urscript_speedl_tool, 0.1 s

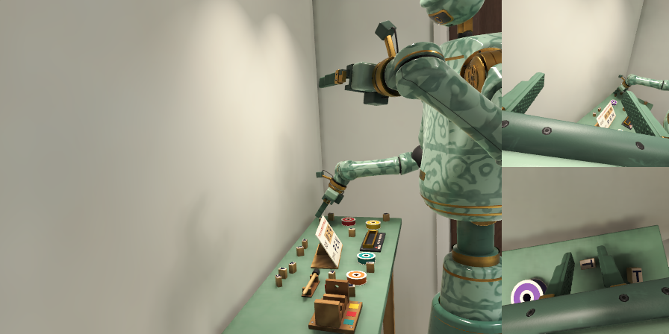R 236 503 1691, -53 83 19, 33 0 94, 34. L 205 4 906, -33 7 94, 93 20 31, 110. Base. Camera 553, -1 17 99, 100 9 0

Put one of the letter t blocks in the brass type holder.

speedl(in_tool([-0.030, 0.000, 0.051, 0.00, 0.00, 0.00]), a=5) # right
rq_move(177) # right
speedl(in_tool([0.000, 0.000, 0.000, 0.00, 0.00, 0.00]), a=5) # left
rq_move(0) # left
set_base([0.000, 0.000, 0.00])
